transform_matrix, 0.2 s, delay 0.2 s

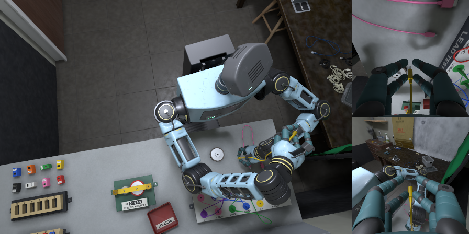R 304 127 559, -45 79 -42, 87 50 0, 23, tips 19 -20 131, 19 19 131, -19 11 131, -19 -10 130. L 335 89 104, 0 -25 -97, 100 0 0, 7, tips 19 11 131, 19 -12 131, -19 -12 131, -19 13 131. Base. Camera 293 -269 1209, -23 8 -97, 30 95 0
right matrix: -0.209 0.866 -0.454 0.304 0.366 0.500 0.785 0.127 0.907 -0.001 -0.421 0.559; gripper: 0.023; thumb: 0.019 -0.020 0.131; index: 0.019 0.019 0.131; middle: -0.019 0.011 0.131; ring: -0.019 -0.010 0.130
left matrix: 0.002 1.000 0.002 0.335 0.967 -0.002 -0.254 0.089 -0.254 0.003 -0.967 0.104; gripper: 0.007; thumb: 0.019 0.011 0.131; index: 0.019 -0.012 0.131; middle: -0.019 -0.012 0.131; ring: -0.019 0.013 0.131
base: 0.000 0.000 0.000

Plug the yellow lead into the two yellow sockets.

right matrix: -0.210 0.866 -0.453 0.304 0.366 0.500 0.785 0.127 0.907 -0.001 -0.422 0.559; middle: -0.019 -0.004 0.123; ring: -0.019 0.006 0.123
left gripper: 0.000; thumb: 0.019 0.005 0.131; index: 0.019 -0.006 0.131; middle: -0.019 -0.013 0.131; ring: -0.019 0.014 0.131
